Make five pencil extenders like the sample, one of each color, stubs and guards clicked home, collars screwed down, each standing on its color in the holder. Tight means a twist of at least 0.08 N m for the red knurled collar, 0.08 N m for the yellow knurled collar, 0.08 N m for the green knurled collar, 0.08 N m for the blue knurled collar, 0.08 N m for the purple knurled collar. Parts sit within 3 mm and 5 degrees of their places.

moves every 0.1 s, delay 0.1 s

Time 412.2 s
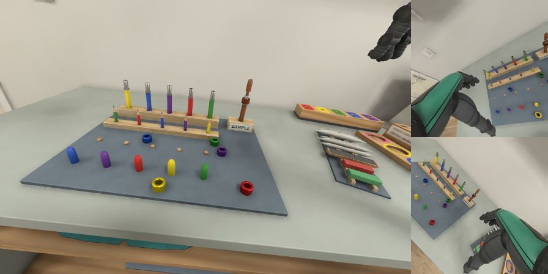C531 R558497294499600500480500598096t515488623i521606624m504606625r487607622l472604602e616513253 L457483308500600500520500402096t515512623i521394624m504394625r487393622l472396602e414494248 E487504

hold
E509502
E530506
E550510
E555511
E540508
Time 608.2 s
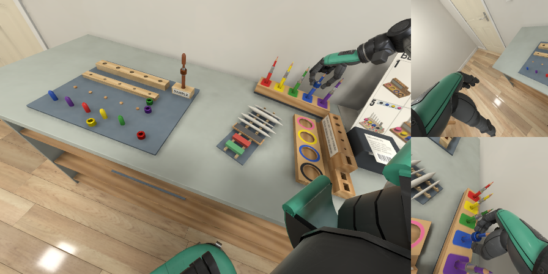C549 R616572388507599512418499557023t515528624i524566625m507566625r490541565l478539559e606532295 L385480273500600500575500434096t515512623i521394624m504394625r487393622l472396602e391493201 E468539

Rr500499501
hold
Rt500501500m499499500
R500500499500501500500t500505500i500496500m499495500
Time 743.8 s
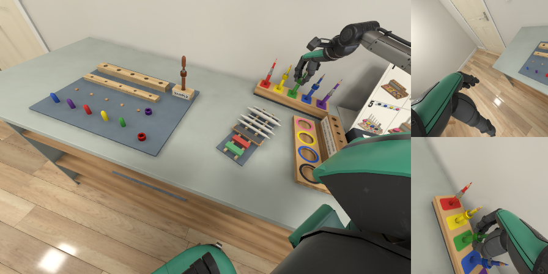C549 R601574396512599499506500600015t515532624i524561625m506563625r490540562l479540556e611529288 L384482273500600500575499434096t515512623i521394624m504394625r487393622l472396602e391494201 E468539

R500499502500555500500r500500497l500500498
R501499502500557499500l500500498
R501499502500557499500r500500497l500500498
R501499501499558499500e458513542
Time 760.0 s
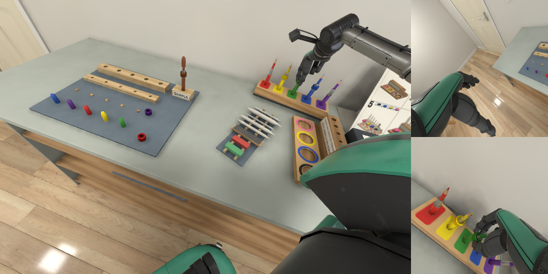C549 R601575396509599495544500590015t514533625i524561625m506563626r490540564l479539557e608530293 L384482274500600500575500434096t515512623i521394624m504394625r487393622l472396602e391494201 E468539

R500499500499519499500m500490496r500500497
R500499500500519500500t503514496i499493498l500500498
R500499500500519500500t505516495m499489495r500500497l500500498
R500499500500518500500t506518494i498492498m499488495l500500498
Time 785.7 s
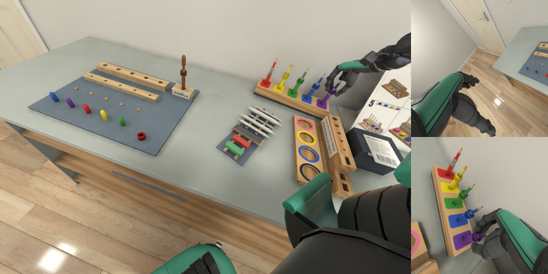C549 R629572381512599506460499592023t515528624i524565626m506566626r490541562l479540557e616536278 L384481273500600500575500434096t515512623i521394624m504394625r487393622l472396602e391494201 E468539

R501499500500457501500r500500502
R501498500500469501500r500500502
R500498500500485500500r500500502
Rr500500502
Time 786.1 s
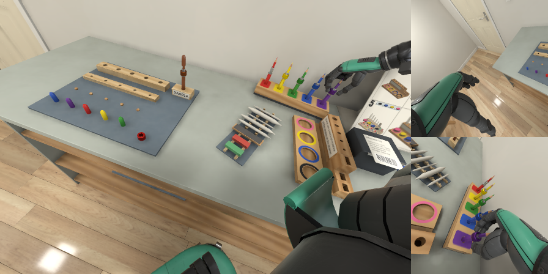C549 R629572381506599512420498560023t515528624i524566626m506566625r490541564l478539559e609533291 L384481273500600500575500434096t515512623i521394624m504394625r487393622l472396602e391493201 E468539

R500499499500500500500
Rl500500501
Rt500501500i500499500
R499501501t500505500i500494500m500496500
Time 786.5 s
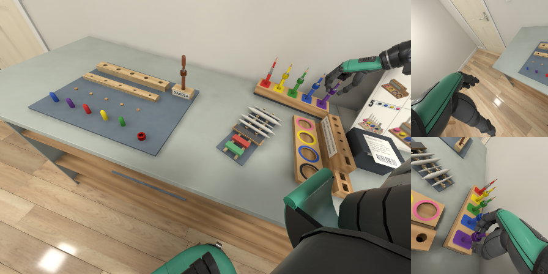C549 R629572381507599512419498559023t515528624i524565626m506566625r490541566l478539559e609533291 L384481273500600500575500434096t515512623i521394624m504394625r487393622l472396602e391494201 E468539

R498501501500502500500
R498501501500513500500t500505500i500494500m500496500
R499501500500530500500t500501500i499498500m501500500
R499501500500542500500t501506498i499497499m500498499l501500499e519512460 Le499500500
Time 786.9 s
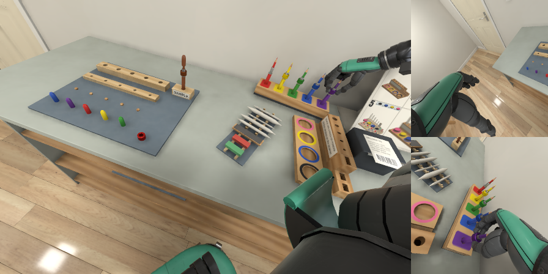C549 R628573382508599511428498569017t514531625i524560626m506563625r490541566l478539560e613534284 L384481273500600500575499434096t515512623i521394624m504394625r487393622l472396602e391493201 E468539

R499500500500547499500t502511497i499496498m500496498r500500497l501500497
R499500502501549500500t502513496i499495498m500494498
R499500501501550500500m500494498
R499499502500550500500i499494499r500500497l501500497e500496501
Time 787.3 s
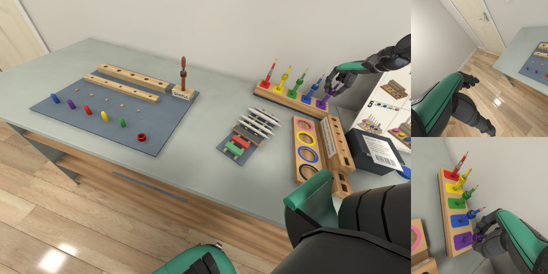C549 R628574382513599503487499599015t515532624i524560625m506564625r490540563l479539557e617536274 L384482274500600500575500434096t515512623i521394624m504394625r487393622l472396602e390494201 E468539

R500499502500552500500i499494498m499493498 Le501498498
R501499502500556499500r500500497
R501499502500558499500r500500497l500500498
R501499502500559499500
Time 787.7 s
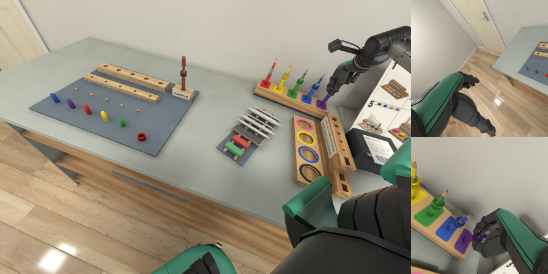C549 R628574382510599493560500580014t515532624i524560625m506563625r491540560l480539555e614533282 L384482274500600500575500434096t515512623i521394624m504394625r487393622l472396602e391494200 E468539

R501499501499559499500
R501499501499559500500m500495498r499501498l500501498
R500498500499548500500
R499498499499526499500
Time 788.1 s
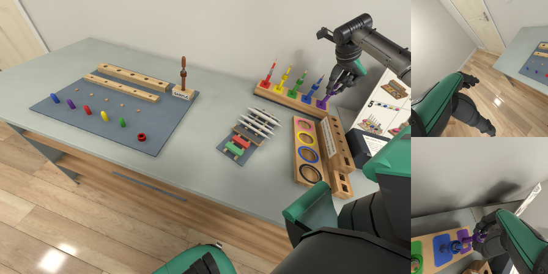C549 R628574383500599488599501510014t515532624i524560625m506563625r490541558l479540552e601532301 L384482274500600500575500434096t515512623i521394624m504394625r487393622l472396602e391494200 E468539

Rr500501499l500501499
Rt502510498i499496499
Rt502508498m500496498r500501499
Rt501508498r500502499l500501500
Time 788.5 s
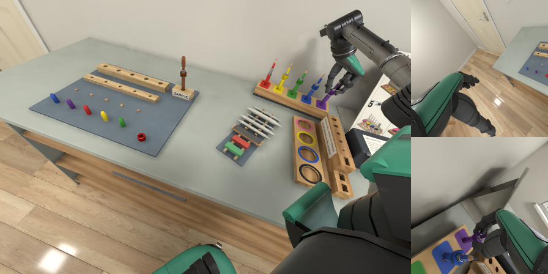C549 R628574383500599487600500496015t515532624i524560626m506563625r490542557l478541551e599532304 L384482274500600500575500434096t515512623i521394624m504394625r487393622l472396602e391494200 E468539

hold
R499498499r500501500
hold
hold
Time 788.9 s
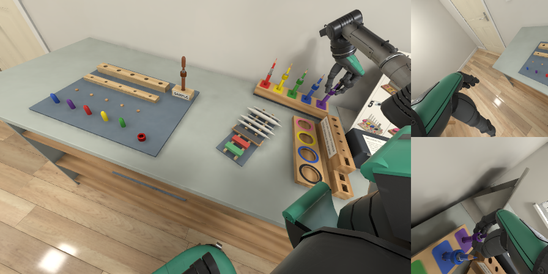C549 R628574383499599487600500497015t515532624i524560626m506563625r490543556l478542551e599532304 L384482274500600500575499434096t515512623i521394624m504394625r487393622l472396602e391494200 E468539

Rt501506498i499496499
R500498499500495500500t500502499i500499499m500498499
R499498499500475500500t500499500i500501500m500501500
R499499499500454500500t500499500
R499499497500444501500t500498500i500502500m500502500e535503450
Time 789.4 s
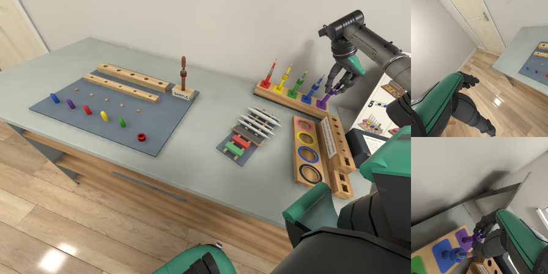C549 R628574383503599487598500520017t515531624i524561626m506564625r490543556l478542551e607532295 L384482274501600500575499434096t515512623i521394624m504394625r487393622l472396602e391494200 E468539

R499499497501442501500t500498500i500503500m500503500
R499500498501442501500t500497500i500503500m500503500e523508454
R499499498501442501500i500503500m500501500
R500500498501444501500m500499500r500499502l501498502
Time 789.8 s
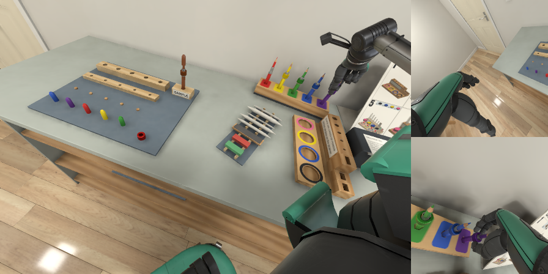C549 R627573382511599494551499586023t515528624i524565626m506567625r490543556l478542551e616534277 L384482273500600500575500434096t515512623i521394624m504394625r487393622l472396602e391493200 E468539

R502501497501447500500i499501500r500498506l500499503
R501499499501449501500m501499500r500499504l501498506e500510498
R501500500500449501500
R502500500500450501500r500498503l500500503
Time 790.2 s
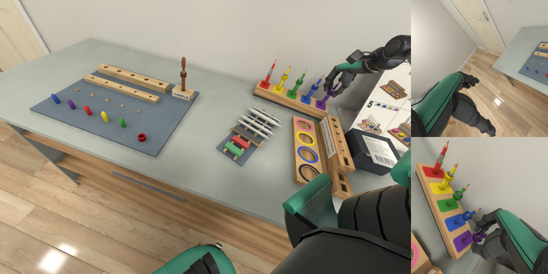C549 R628573382513599504477499597024t515528624i524566626m506566625r490541561l479540556e616537276 L384482273501600500575499434096t515512623i521394624m504394625r487393622l472396602e391494201 E468539

R502498500501453501500r500498504l500500502
R502498499500457501500r500499504l500500502
R501498499500470500500r500500502
R499499500500486500500r500501502
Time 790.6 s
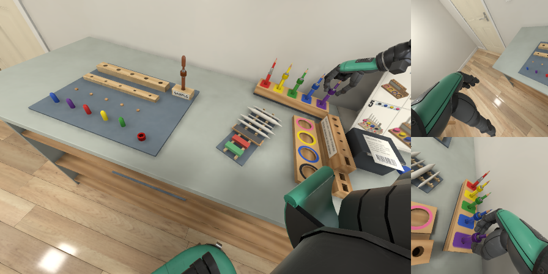C549 R628572382507599512423498564024t515528624i523566626m507566625r490540565l479540559e610534290 L384481273500600500575500434096t515512623i521394624m504394625r487393622l472396602e391494201 E468539

hold
Rr500500501
hold
hold
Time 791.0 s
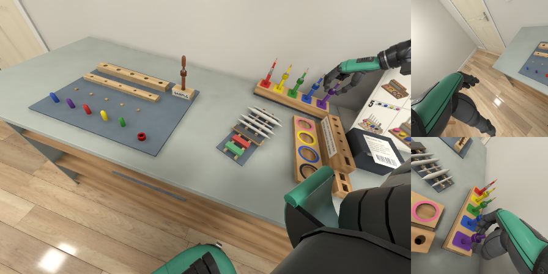C549 R628572382507599512419498559024t515528624i523566626m507566625r490540566l479540559e609533291 L384481273500600500575500434096t515512623i521394624m504394625r487393622l472396602e391494201 E468539

hold
R501500501
hold
hold
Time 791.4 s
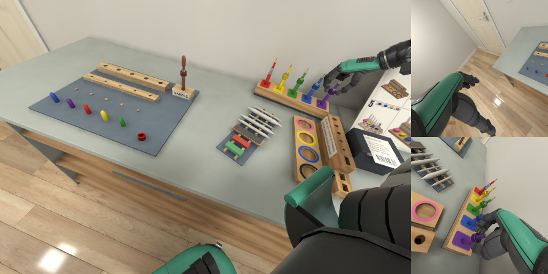C549 R628573382507599512419498559024t515528624i523566626m507566625r490540566l479540559e609533292 L384481273500600500575499434096t515512623i521394624m504394625r487393622l472396602e391494201 E468539

R500500499
hold
Rt500504500i500495500m500496500
R500500499500501500500t500505500i500494500m500495500
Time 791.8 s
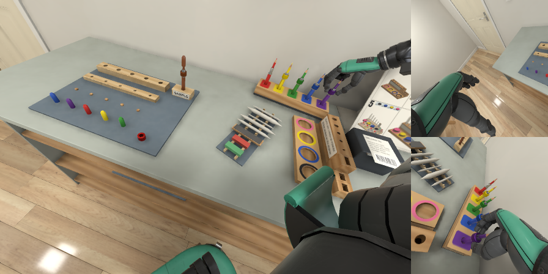C549 R628573382507599512419498559023t515528624i523565626m507565625r490540566l479540559e609533291 L384481273500600500575500434096t515512623i521394624m504394625r487393622l472396602e391494201 E468539

R500501499500507500500t500505500i500494500m500495500
R500502499500523500500t500500499i500493500m500499500
R500502499500538500500t501505499i500497499m500498499r500500499
R499500500500545500500t501509497i499496498m500497498r500500497l500500498e517508463
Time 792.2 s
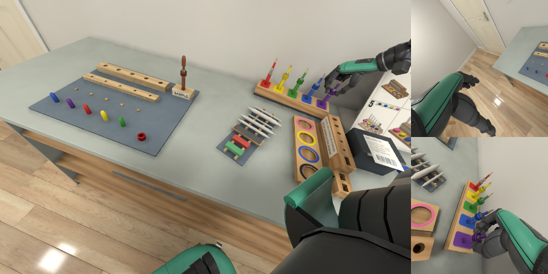C549 R628573381510599509440499580017t514529624i524560626m507562626r490540566l479540559e614536281 L384481273500600500575499434096t515512623i521394624m504394625r487393622l472396602e391494201 E468539

R499500501500548499500t502514497i499496498m499495498
R499499502501550499500t502512497i499495498r500500497l501500497
R499499501501551499500i499494498m500494498r500500497
R499499501501551499500r500500497l501501498e499495505
